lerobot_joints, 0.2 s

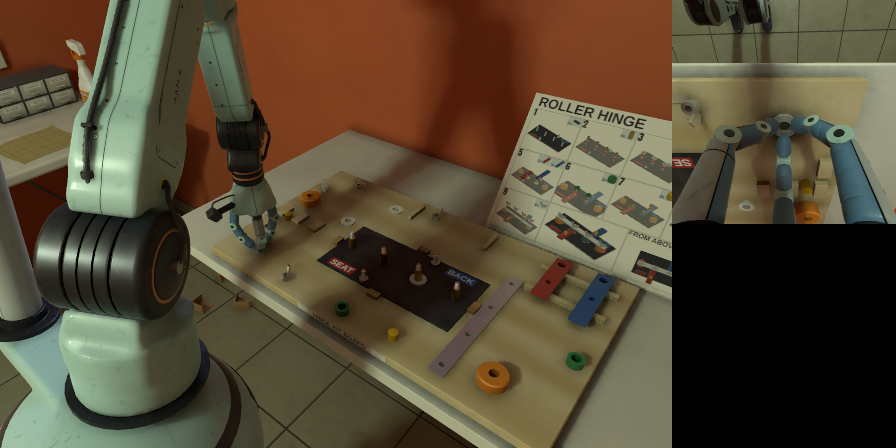R joints -30 29 124 -12 20 -17, 325 205 42, 0 0 -100, 53 85 0, 16, tips 0 -15 146, 15 9 146, -13 7 146. Torso joints 279. Base. Camera -188 -453 650, 62 54 -57, 64 -77 -4
{"j1.pos": -30.5, "j2.pos": 29.4, "j3.pos": 123.9, "j4.pos": -11.6, "j5.pos": 20.5, "j6.pos": -16.7, "grip.pos": 11, "thumb_x.pos": 0.0, "thumb_y.pos": -15.2, "thumb_z.pos": 146.0, "index_x.pos": 15.5, "index_y.pos": 8.8, "index_z.pos": 146.3, "middle_x.pos": -13.5, "middle_y.pos": 7.4, "middle_z.pos": 146.5, "t1.pos": 278.8, "forward.pos": 0.0, "left.pos": 0.0, "turn_left.pos": 0.0}

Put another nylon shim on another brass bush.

{"j1.pos": -30.3, "j2.pos": 25.2, "j3.pos": 124.2, "j4.pos": -9.8, "j5.pos": 24.3, "j6.pos": -18.9, "grip.pos": 1, "thumb_x.pos": 0.0, "thumb_y.pos": -7.4, "thumb_z.pos": 142.6, "index_x.pos": 4.7, "index_y.pos": 2.8, "index_z.pos": 140.9, "middle_x.pos": -2.6, "middle_y.pos": 1.5, "middle_z.pos": 140.9, "t1.pos": 278.9, "forward.pos": -0.2, "left.pos": 0.1, "turn_left.pos": 0.0}
